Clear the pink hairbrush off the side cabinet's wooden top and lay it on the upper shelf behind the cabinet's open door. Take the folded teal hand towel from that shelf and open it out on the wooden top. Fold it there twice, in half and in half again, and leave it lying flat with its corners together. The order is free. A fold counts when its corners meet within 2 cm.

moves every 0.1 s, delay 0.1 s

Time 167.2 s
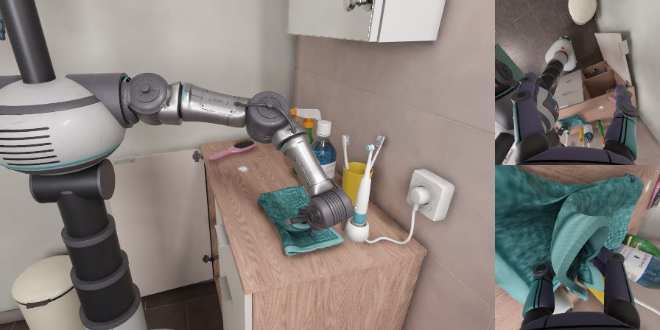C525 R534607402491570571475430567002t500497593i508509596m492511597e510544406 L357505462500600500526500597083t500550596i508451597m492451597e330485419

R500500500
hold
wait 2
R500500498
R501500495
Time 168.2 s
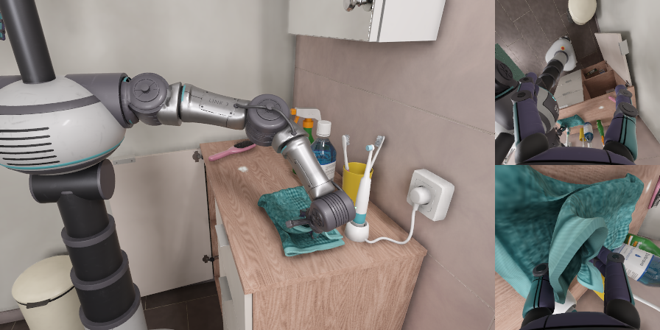C525 R535607400491570570475430567002t500497593i508509596m492511597e510545405 L357505462500600500526500597083t500550596i508451597m492451597e330485419

R500498499t500480503i500514500m500512499
Rt500480503i500515501m500513500
R500498500t500486501
Rt500494500i500505500m500505500
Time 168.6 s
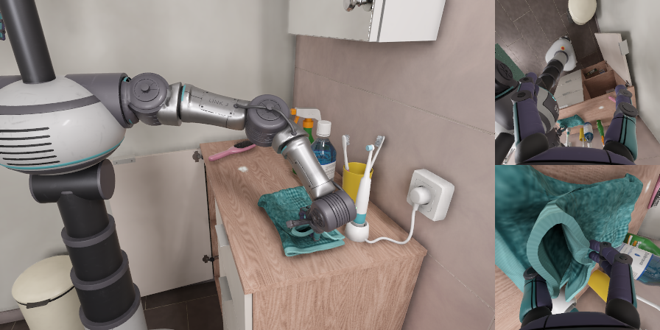C525 R535607399491570571475430567028t500480596i508520597m492520597e510545405 L357505462500600500526500597083t500550596i508451597m492451597e330485419

R500498500t500499500m500501500
hold
R500498499
hold
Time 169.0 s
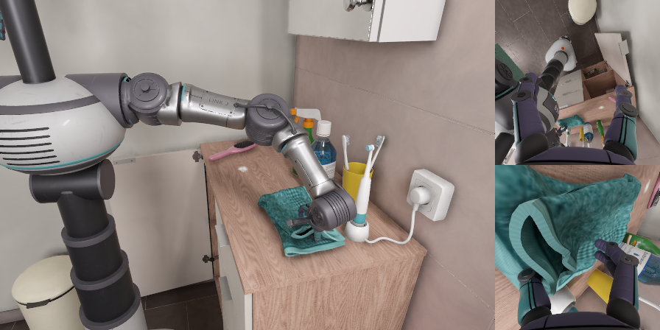C525 R535606399491570570475430567038t500475596i508524597m492524597e510544405 L357505462500600500526500597083t500550596i508451597m492451597e330485419

R500498500
hold
hold
hold
